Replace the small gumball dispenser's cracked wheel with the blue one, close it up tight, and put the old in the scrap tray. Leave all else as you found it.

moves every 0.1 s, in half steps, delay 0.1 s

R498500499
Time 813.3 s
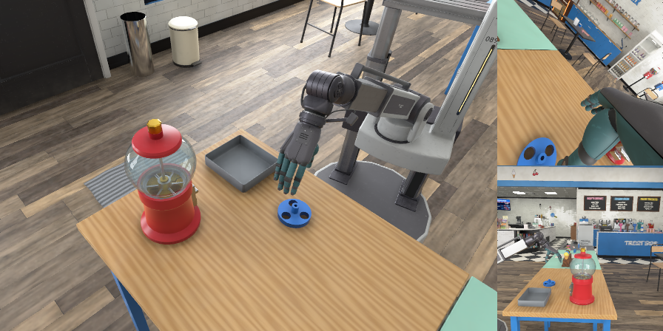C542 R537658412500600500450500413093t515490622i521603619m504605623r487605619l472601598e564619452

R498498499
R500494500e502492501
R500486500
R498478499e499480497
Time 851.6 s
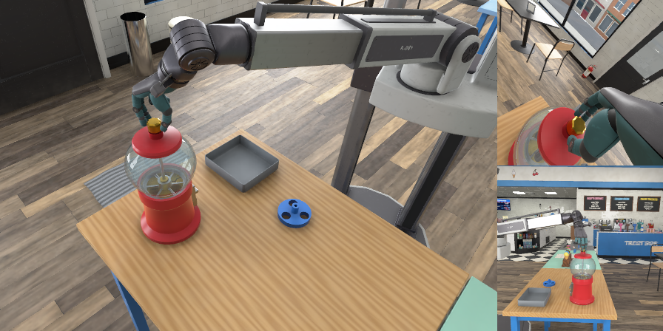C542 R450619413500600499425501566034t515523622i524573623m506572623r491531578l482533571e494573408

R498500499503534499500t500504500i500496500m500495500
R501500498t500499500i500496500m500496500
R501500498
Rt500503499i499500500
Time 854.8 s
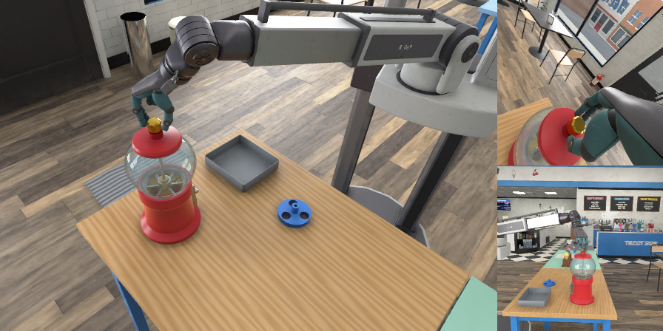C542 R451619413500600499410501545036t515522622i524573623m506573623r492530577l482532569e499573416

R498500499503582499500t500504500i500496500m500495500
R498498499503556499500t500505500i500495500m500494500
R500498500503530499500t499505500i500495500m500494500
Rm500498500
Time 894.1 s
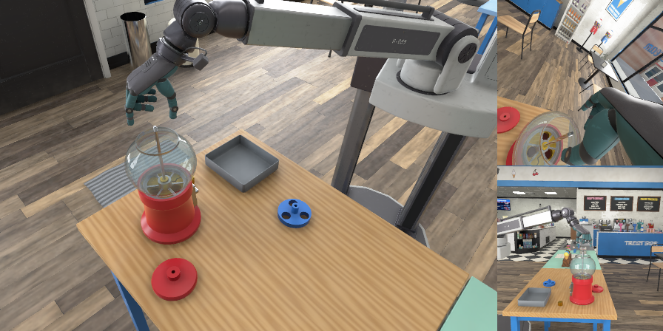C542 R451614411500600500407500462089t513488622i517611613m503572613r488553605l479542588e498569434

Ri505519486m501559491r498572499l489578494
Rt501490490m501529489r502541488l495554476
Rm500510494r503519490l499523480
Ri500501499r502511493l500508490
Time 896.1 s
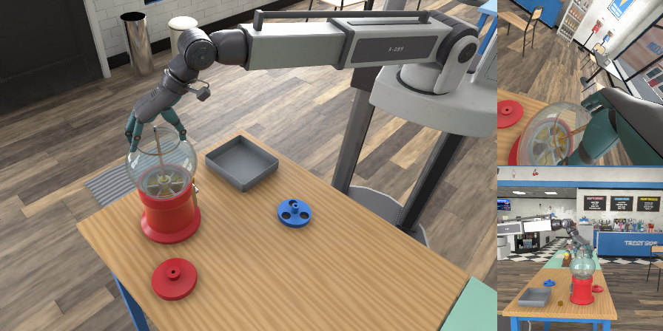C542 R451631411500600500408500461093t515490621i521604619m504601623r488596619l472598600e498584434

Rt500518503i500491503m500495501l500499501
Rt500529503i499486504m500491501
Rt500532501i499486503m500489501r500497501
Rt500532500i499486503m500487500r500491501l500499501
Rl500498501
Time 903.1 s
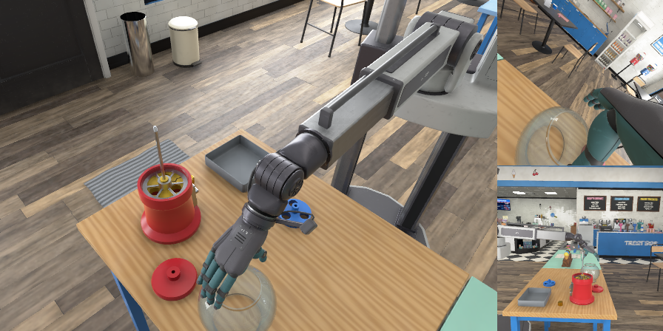C542 R500661341500600500432500427093t515479616i521614612m504615616r487617613l472612591e533609381

Rt500509505i495491506m501433483r501433492l504450511
Rt502509504i496492504m502439468r503431473l508430491
Rr505453462l509441474
Rt500503501r503480472l507469470
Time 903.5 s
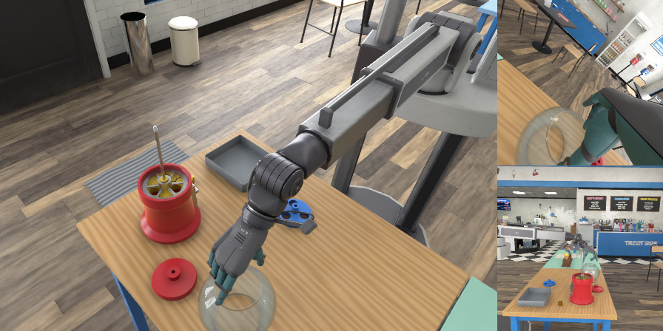C542 R500661341500600500432500427071t516488622i516605618m505543597r489543600l477551597e533609381

Rm500497494
Rr500499495l502498495
R496498514498500499500t499504500i500497501r500499497l501499496
R490496541495504497500t500508500i500494502
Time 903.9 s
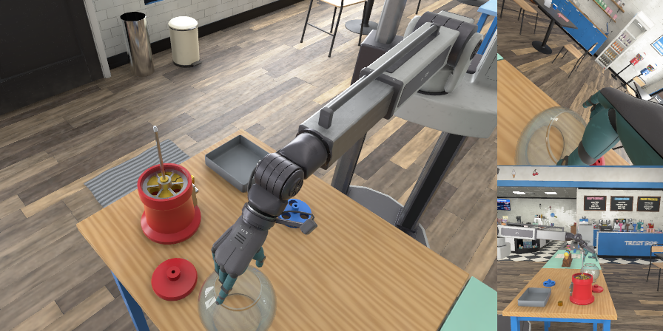C542 R500661341500600500432500427065t515490622i515604618m506537587r491532580l481533574e533609381

R483494570493508496500t500510500i500491503
R477492593493508493500t500511500i500490503
R475490603491510492500t500511500i500490502
R476490606490510493500t500511500i500490502
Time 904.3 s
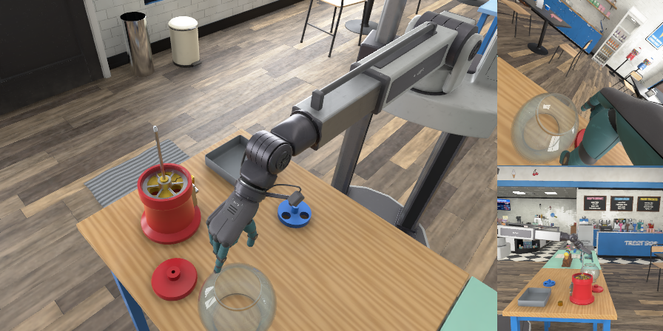C542 R496659358504600494428499430048t515502622i516593622m506537587r491532578l481532571e531608396

R475490608490510493500t500509500i500489501
R474490605491510492500t500507500i500494501
R474490605491510492500t499505500i499496500
R473492607490512493500t499504500i499495500
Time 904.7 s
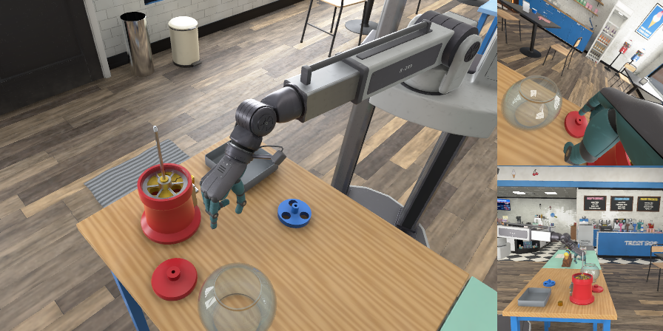C542 R491657381509599486423498436032t515513622i516582623m506537587r491532578l481532571e527607419

R471492606491512492500t500496500
R468494603489512491500t501507498i501485499m501499497r500499497l501500498
R466494602490512493500t500499500i500499500m501500500r500500499l501500500
R464494603493510493500t500502500m500500501
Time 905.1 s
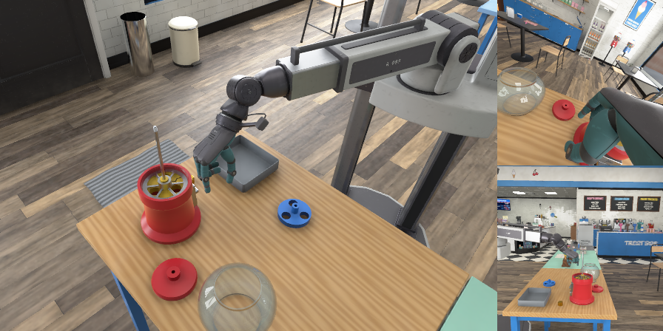C542 R484655407513596475417497445022t515517622i516572623m507536585r491531577l481532569e522607446

R457496598494508494500r500500501
R450498594492508495500t500501500
R434500579490510493500
R414500551491512492500
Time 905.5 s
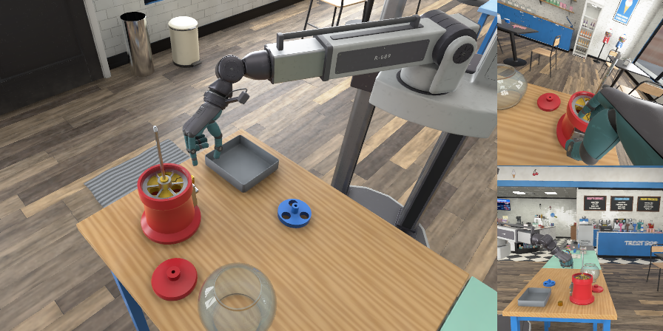C542 R472654427516593467413497451025t515517622i515577623m506536587r491531578l482532570e511608464

R402502517491514492500
R401502487488514492500
R413502469490512493500
R437500465493508496500
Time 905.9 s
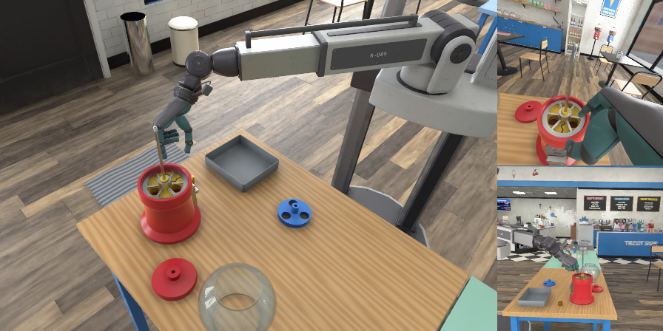C542 R452654427518589458409500459025t515517622i515577623m506536587r491531578l482532570e491609465

R463500473497506498500
R485500486
hold
hold
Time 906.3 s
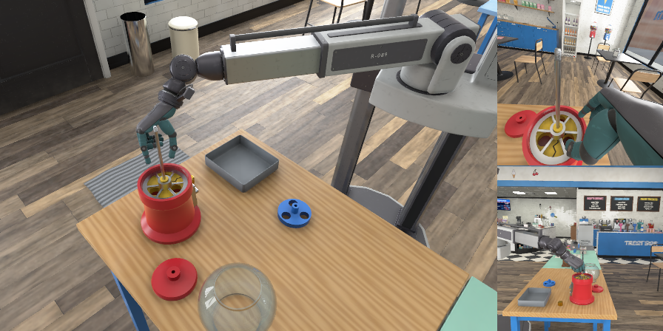C542 R447654424518588457408500462025t515517622i515577623m506536587r491531578l482532570e487610463

hold
hold
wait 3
R511500472
R522504448
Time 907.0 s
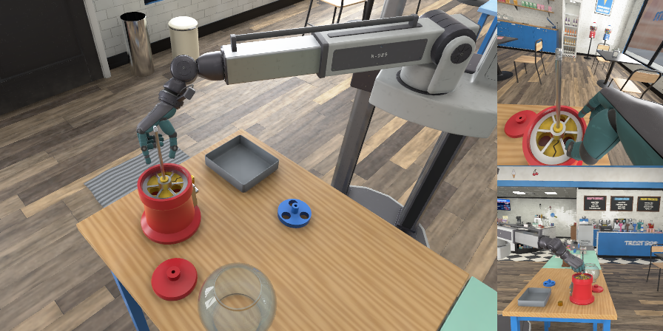C542 R447654423518588457408500462025t515517622i515577623m506536587r491531578l482532570e487610463

R519524453
R514542468t500502500i500499500
R505548484t500505500i500495500
R502546494t500509500i500492500
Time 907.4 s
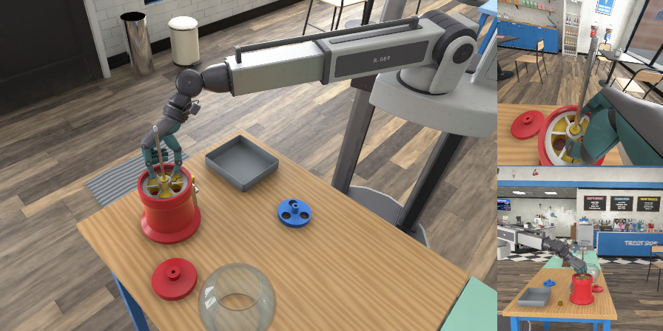C542 R451660414518588457408500462024t515518622i515577623m506536587r491531578l482532570e490614455

R498526499t500511500i500490500
Rt500511500i501489499
R501500498t500505500i500497500
Rt500503498i500493499m500500499r500500499l501500500
Rt501507496i501488498m500498496r500499496l501500497
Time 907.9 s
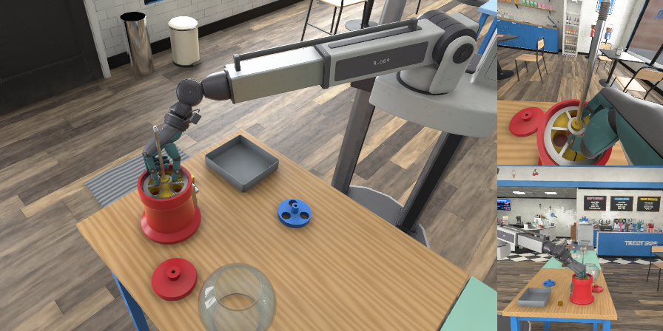C542 R451665414518588457408500462013t515526623i515570623m506536587r491531578l482532570e490619455

Rt501511496i502485497l502499496
Rm500498496r500499496
Ri502487498m500498496r500499496l502500496
Rm501498496r500499496l502500496
Rm501499496r500499496l501499496
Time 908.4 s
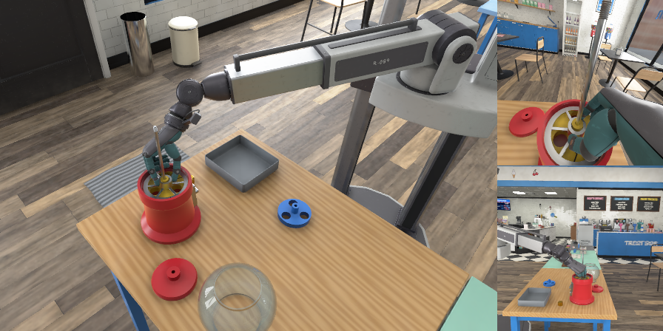C542 R451665414518588457408500462011t515526622i515569623m506534582r492530573l483531565e490619455

R501494498m500499496r500499496l501499496
R501472498m500499496r500499496l501500496
R501444498m500499496r500499496
R501422498m500499496r500499496
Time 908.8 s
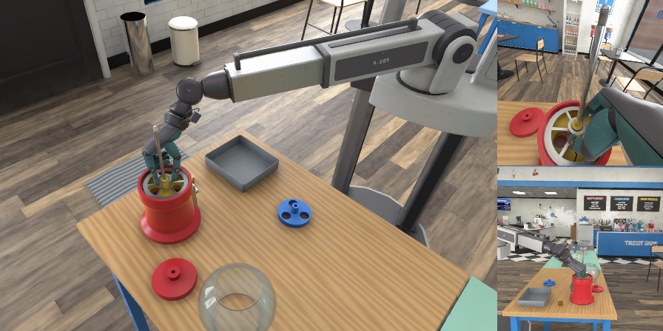C542 R451661414518588457408500462010t515526622i515569623m507532577r492529569l484530559e490614455

R501410498m500499496r500500496l500500498
R500406500
R501404498m500500497r500500497l500501499
R499406497
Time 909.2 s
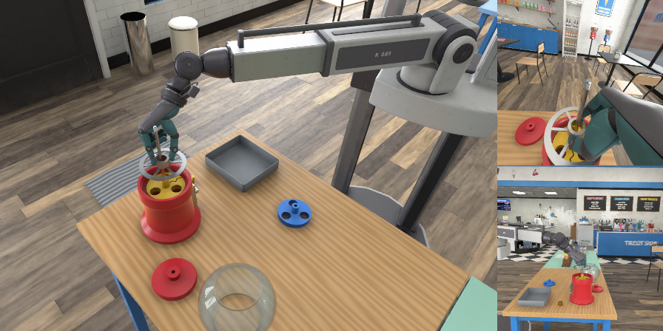C542 R451644414518588457408500462010t515526622i515568623m507532573r492528566l483530557e491601455

R499408497
R499408497m500501498r500501498
R501408498
R509410494498496499500
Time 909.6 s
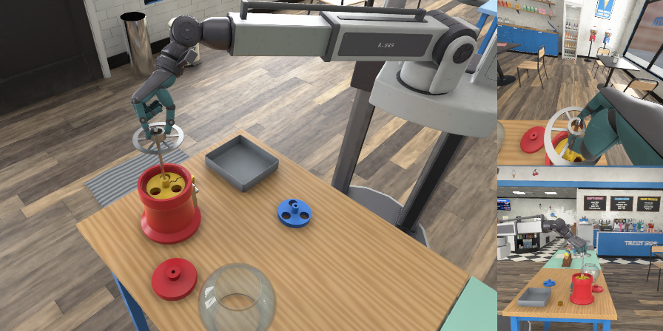C542 R451623414518588457408500462010t515526622i515568623m507532571r492528565l483531556e491583455

R522420485498494499500
R550454468500494500500
R575494451500494500500
R582532448500494500500
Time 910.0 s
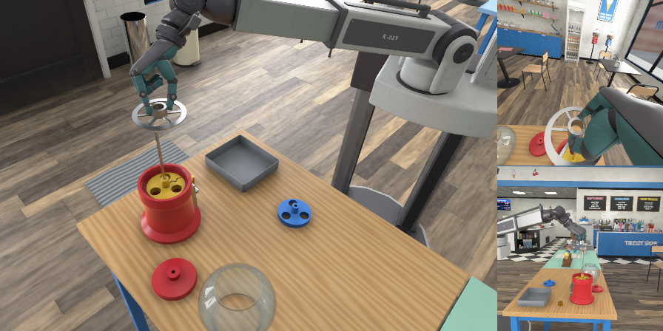C542 R459608410520588457409500458010t515526622i515568623m507533570r492529564l483531556e499570450

R574558453500494500500
R566576457500492500500
R559582462498492499500
R555588464498492499500
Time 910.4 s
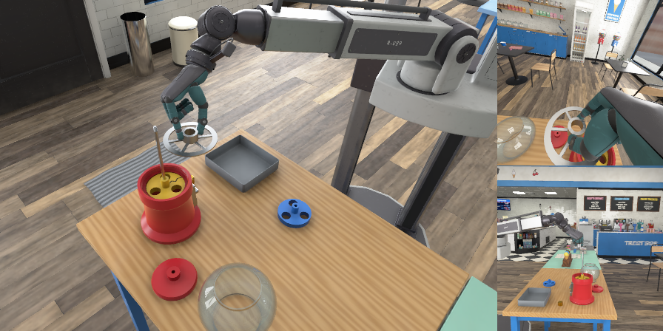C542 R473619401521588458411500455010t515526622i515568623m507533570r492529564l483531556e509580445

R551588469500492500500
R549592470502492501500
R546594470501494498500
R542596473501494498500
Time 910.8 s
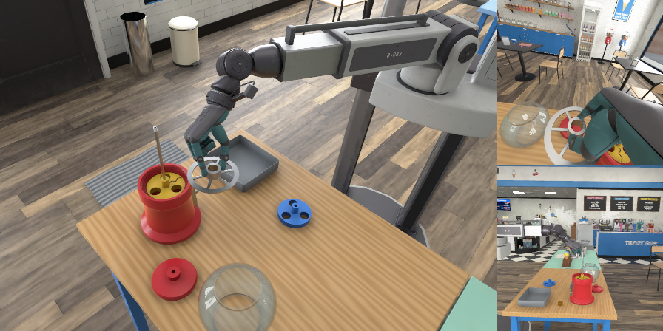C542 R485638394523588459414500449010t515526622i515568623m507533570r492529564l483531556e518596440

R537598476500494500500
R533600479500494500500
R528602483500494500500
R520602487500494500500
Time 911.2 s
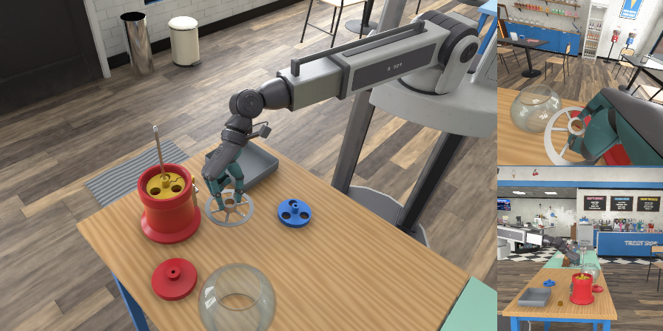C542 R494663388526588460417500445010t515526622i515568623m507533570r492529564l483531556e525619436

R514606490500494500500
R511604490502494501500
R510600492502494501500
R506590494500494500500
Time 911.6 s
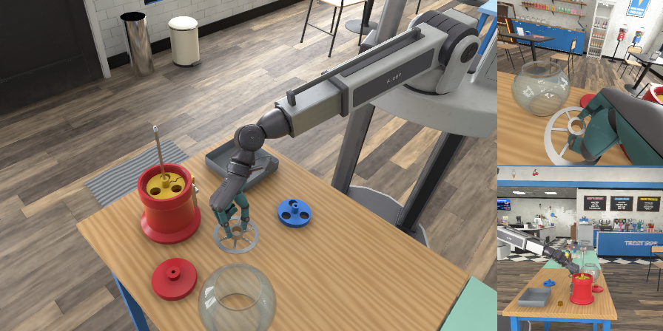C542 R497683386528588461419500441010t515526622i515568623m507533570r492529564l483531556e526634435

R504576498t502508498i501490499
R500556500t500503500i500497500r500500499
R500534500t499500500i500501500r500500501
R500516500t499500500r499500500
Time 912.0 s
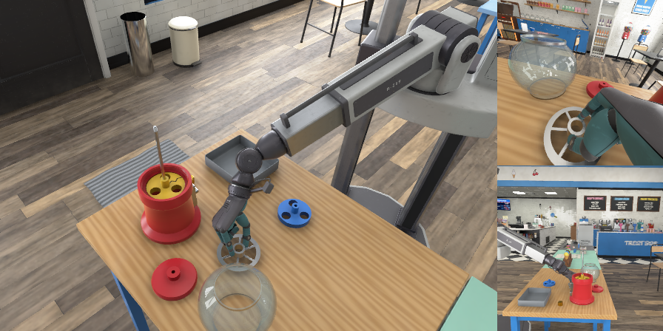C542 R498701386529588462421500439012t515524622i515568623m507533570r492529564l483531556e525650434

R498504499i500501500r500500499
Rt500499499i500501500r500500499
Rt500497499i500503500
Rt500493500i500508500m500500504r500500503l500499504
Ri500508500m500501505r499501507l499500505
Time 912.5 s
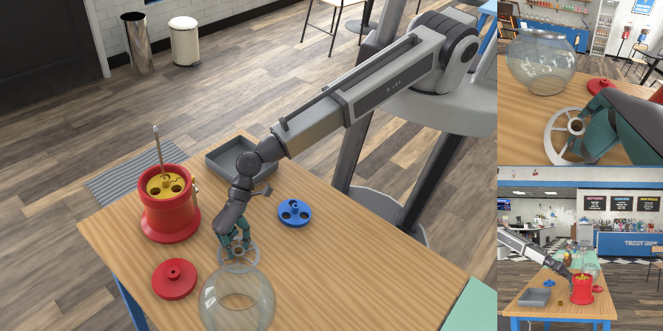C542 R498702386529588462420500439016t514522621i515572623m507533570r492529565l483531556e525650434

R500500500500498500500m499502511r499501505l499500506
Rt501499500i500502500m500501506r500500503l500500506
R498498499t501504500i500506500m499503511r500502508l500501510
R499476497500502500500t501506500i500502500
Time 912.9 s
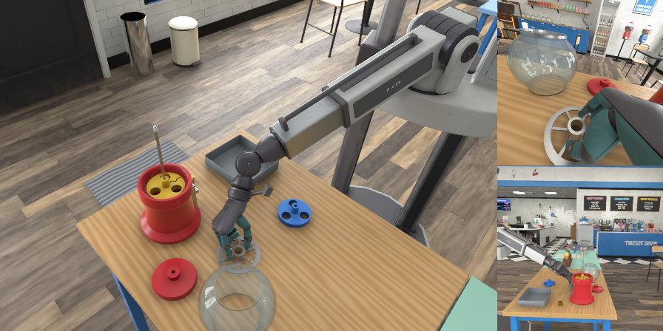C542 R498702386529588462421500439025t515517622i515579623m507534579r492529572l482531564e525650434

R502448501t500505500i500497500
R502428518500504500500i500491500m500501502l500501502
R502418537501506498500
R502416552501506498500t500502500i500503500r500500499
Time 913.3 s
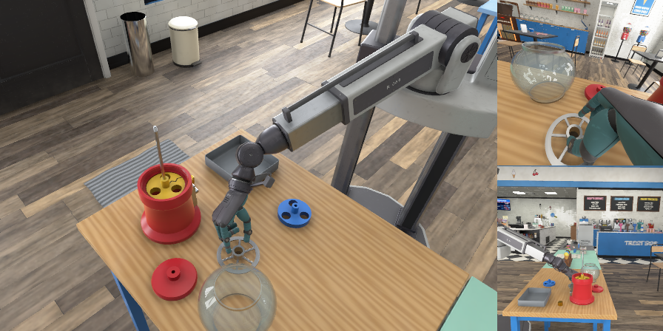C542 R499690389528588462419500441019t515522622i515575623m506536586r492532579l482532570e527638438

R502418559500506500500t500501500i500498500
R502418563500506500500
R499420567500506500500t500499500
R488426569500506500500
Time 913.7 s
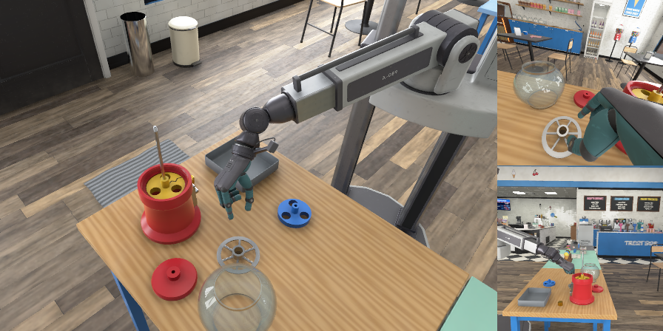C542 R499674400526588461417500444017t515523622i515574623m506536587r492532578l482532570e530626447

R476434573500506500500
R459446574501506498500
R444460574501506498500
R432474570500508500500
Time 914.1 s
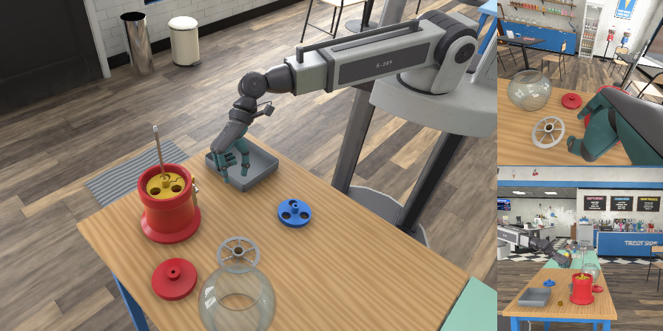C542 R494659416524588459414500449017t515522622i515572623m506536587r492532578l482532570e528613460

R424486565500508500500
R415494557500506500500
R407498547500506500500
R401500526502508501500
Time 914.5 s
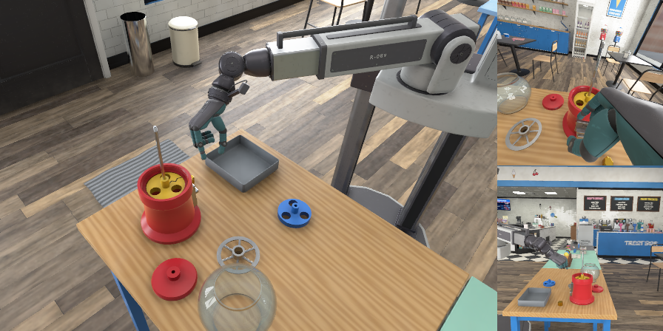C542 R475655432522588458411500454017t515522622i515572623m506536587r492532578l482532570e509610473

R401502502502510501500
R408502473502508501500
R417500448500508500500
R439498443
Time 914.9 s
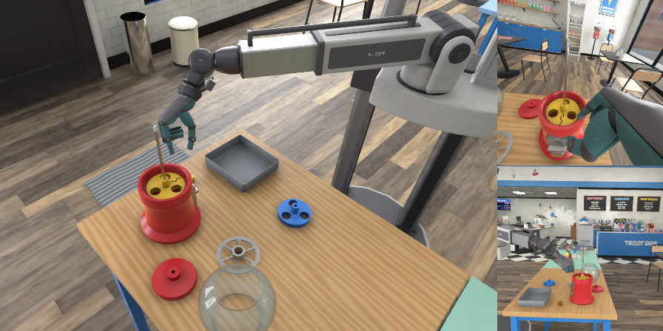C542 R456655433520588457409500458017t515522622i515572623m506536587r492532578l482532570e495610471

R462498451501504503500
R484500470501504503500
R497500486
R501500496
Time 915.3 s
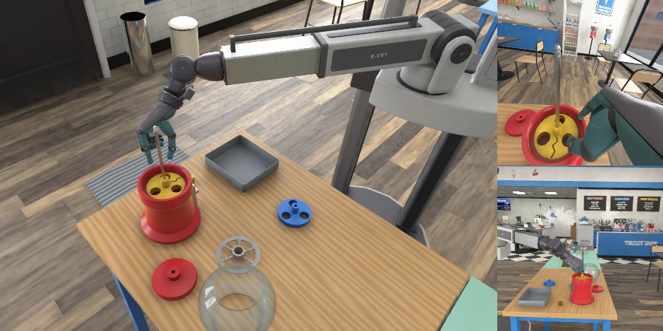C542 R447655423518588456408500461017t515522622i515572623m506536587r492532578l482532570e486611463

hold
R501500496
R509500475
R521504454
R521522454
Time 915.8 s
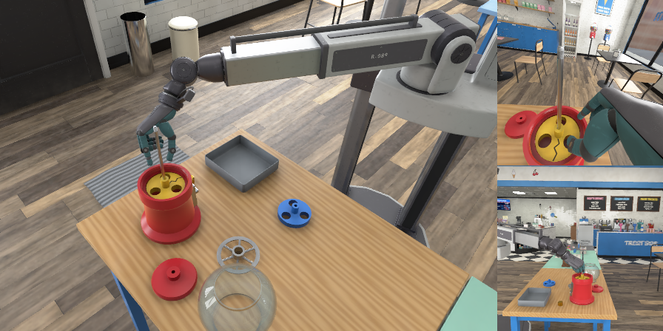C542 R447655421518588456408500461017t515522622i515572623m506536587r492532578l482532570e487611461

R515540467t500501500i500496500
R507548483t500505500i500492499
R502546494t500508500i500490499
R499528497t500510500i501489499
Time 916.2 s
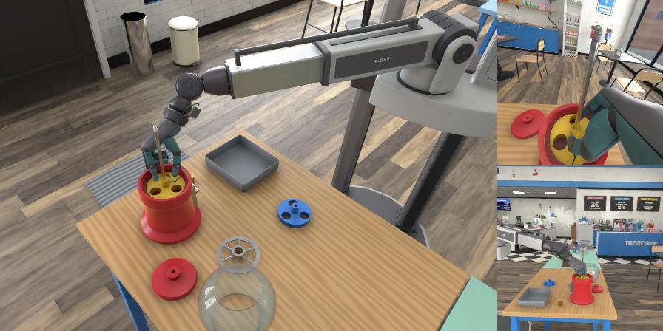C542 R451663414518588456408500461012t515525622i515567623m506536587r492532578l482532570e490619455

R501510498t500511500
Rt500501499i500501500
Rt501503497i501496499m500499497r500499496l501500497
Rt501507496i501491498m500498496l502499496
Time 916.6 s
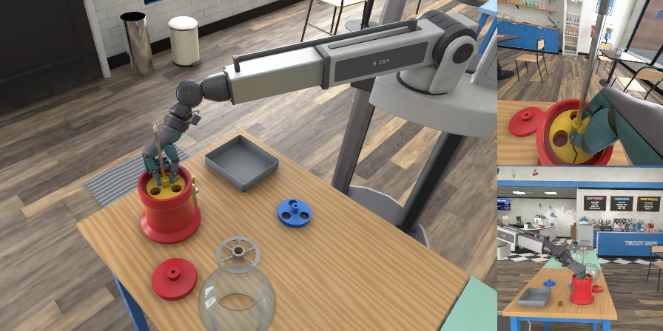C542 R450666414518588456408500462004t515532622i516564623m506536586r492532578l482532570e490620455

Rm500498496r500499496
Rt500508498i501490498m500498496r500499496l502499496
Rm501498496r500499496l501499496
Ri502489498m501499496r500499496l501499496
